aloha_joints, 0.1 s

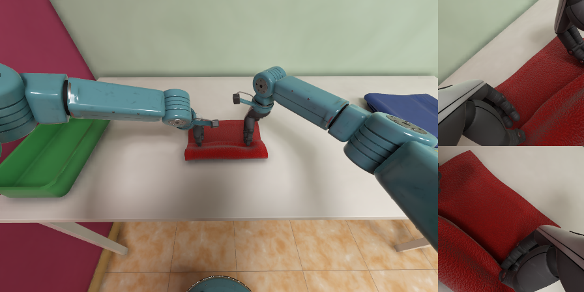R joints 83 15 -74 57 71 -85 43, 581 -104 827, -56 9 -82, 83 0 -56, 0, tips 17 41 123, 21 57 125, 4 55 124. L joints 104 22 -113 92 59 -57 87, 579 66 839, -10 -8 -99, -99 0 10, 14, tips 15 -32 124, 21 -62 125, 4 -61 125. Torso joints 243. Base. Head 0 50. Camera 172 0 1292, 64 0 -77, 0 -100 0
[1.811, 0.382, -1.976, 1.606, 1.029, -0.990, 1.518, 0.15, 0.015, -0.032, 0.124, 0.021, -0.062, 0.125, 0.004, -0.061, 0.125, 1.445, 0.268, -1.297, 1.003, 1.242, -1.481, 0.743, 0.00, 0.017, 0.041, 0.123, 0.021, 0.057, 0.125, 0.004, 0.055, 0.124, 0.243, 0.000, 0.000, 0.000, -0.002, 0.872]

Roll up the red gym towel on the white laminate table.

[1.799, 0.385, -1.983, 1.613, 0.976, -0.983, 1.550, 0.19, 0.015, -0.030, 0.124, 0.021, -0.063, 0.125, 0.004, -0.063, 0.125, 1.445, 0.268, -1.297, 1.003, 1.242, -1.481, 0.743, 0.00, 0.017, 0.051, 0.119, 0.020, 0.048, 0.122, 0.004, 0.052, 0.123, 0.242, 0.000, 0.000, 0.000, -0.002, 0.872]
